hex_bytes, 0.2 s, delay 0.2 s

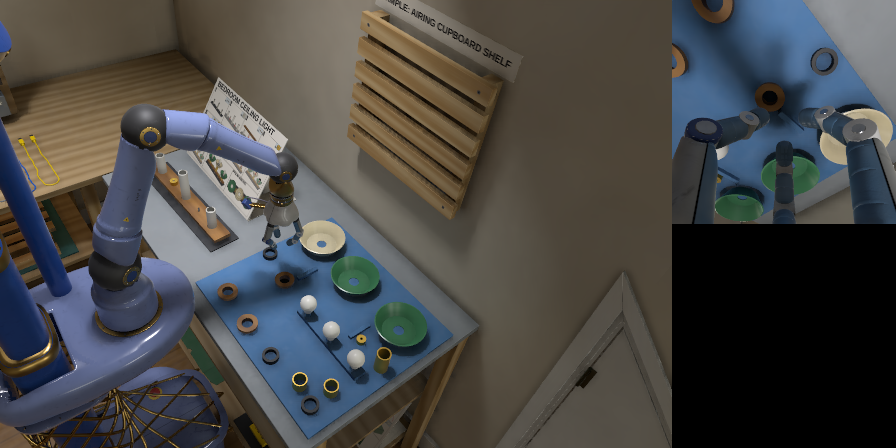R -63 1043 985, -1 100 0, 61 0 79, 33, tips 0 -25 147, 21 12 147, -21 13 146. Base. Camera 1200, 6 70 71, 100 -8 0

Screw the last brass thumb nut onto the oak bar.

57C6E885E8027FD498C3F800800800800800800800800800800800800
